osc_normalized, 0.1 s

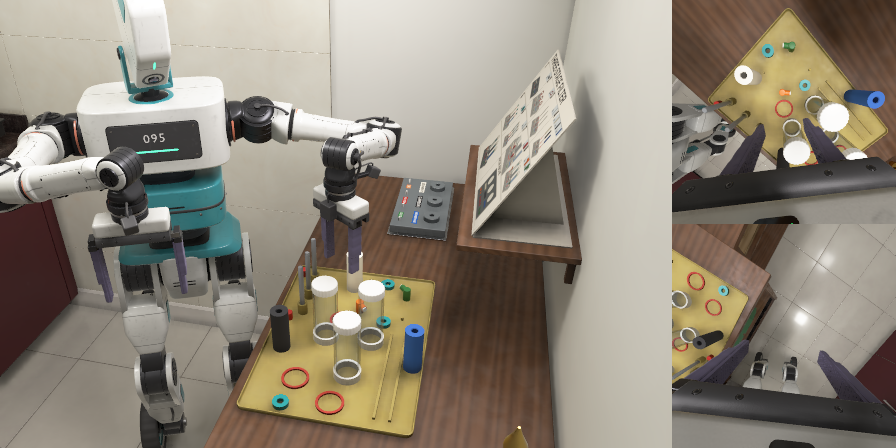R 508 -15 252, 0 0 -100, 0 -100 0, 128. L 384 387 183, 0 0 -100, 85 52 0, 71. Base. Camera 1506 185 985, -84 14 -53, 18 98 -1

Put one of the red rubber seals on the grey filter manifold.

[0.000, 0.000, 0.000, 0.000, 0.000, 0.000, -1.00, 0.001, 0.000, -0.038, 0.000, 0.000, 0.000, -0.10, 0.000, 0.000, 0.000]
